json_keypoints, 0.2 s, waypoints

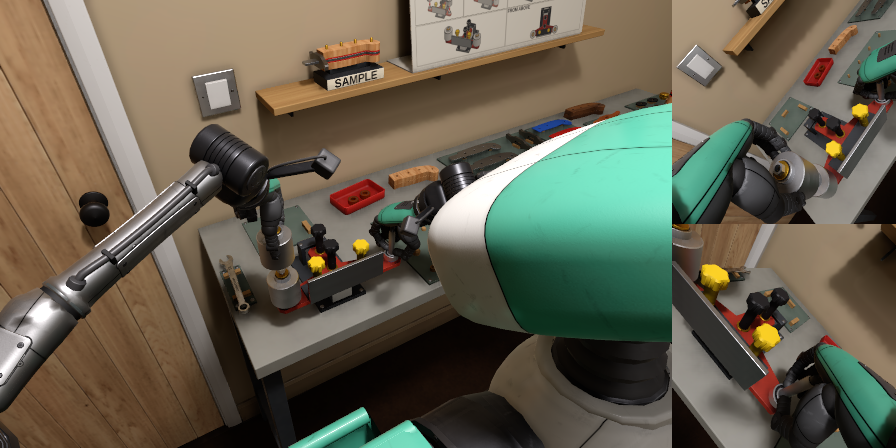R 477 -91 71, 3 2 -100, 95 32 4, 1, tips 17 35 104, 19 58 106, 6 45 64, -10 42 56, -22 42 51. L 467 135 219, 0 -1 -100, -92 38 -1, 45, tips 17 -15 125, 23 -75 126, 5 -75 125, -10 -43 56, -22 -42 51. Base. Camera -24 263 627, 71 -34 -62, -46 -88 -5
{"right": {"points": [472.6, -93.5, 191.2, 466.7, -94.2, 70.9, 486.9, -87.4, 71.7], "thumb": [17.4, 35.1, 104.4], "index": [18.6, 58.0, 105.9], "middle": [6.1, 44.8, 63.6], "ring": [-10.0, 42.3, 56.3], "little": [-21.9, 41.7, 50.8]}, "left": {"points": [466.4, 136.2, 339.3, 437.1, 147.8, 219.1, 496.9, 123.0, 219.5], "thumb": [17.2, -15.3, 124.6], "index": [23.1, -75.3, 125.6], "middle": [4.7, -74.6, 124.9], "ring": [-10.1, -43.1, 55.7], "little": [-21.9, -41.5, 50.9]}, "base": [0.0, 0.0, 0.000]}

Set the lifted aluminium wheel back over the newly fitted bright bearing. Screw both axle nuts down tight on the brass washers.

{"right": {"points": [474.4, -92.4, 198.9, 468.2, -93.6, 78.6, 488.3, -86.9, 79.3], "thumb": [17.4, 34.1, 104.5], "index": [18.8, 56.7, 106.1], "middle": [6.1, 44.8, 64.6], "ring": [-10.5, 41.9, 56.6], "little": [-21.8, 41.6, 52.0]}, "left": {"points": [468.2, 136.7, 338.9, 445.3, 145.5, 218.8, 491.7, 126.2, 219.1], "thumb": [19.2, -58.3, 109.6], "index": [20.6, -51.8, 119.6], "middle": [5.0, -53.5, 116.4], "ring": [-10.3, -43.4, 55.4], "little": [-21.4, -41.5, 51.0]}}
